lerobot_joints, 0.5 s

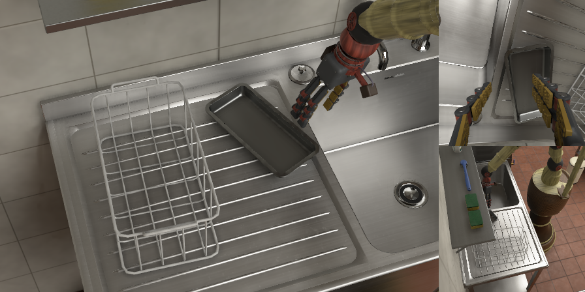R joints -6 15 36 85 21 37 -27, 641 128 126, 12 23 -97, -30 93 19, 75. Torso joints 302. Camera -269 656 1350, 57 -19 -80, -31 -95 1
{"j1.pos": -6.2, "j2.pos": 14.6, "j3.pos": 35.9, "j4.pos": 85.2, "j5.pos": 21.1, "j6.pos": 37.3, "j7.pos": -26.8, "grip.pos": 57, "t1.pos": 301.6}

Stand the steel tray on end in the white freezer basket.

{"j1.pos": -5.3, "j2.pos": 16.8, "j3.pos": 39.8, "j4.pos": 83.2, "j5.pos": 30.7, "j6.pos": 32.8, "j7.pos": -40.3, "grip.pos": 28, "t1.pos": 301.6}
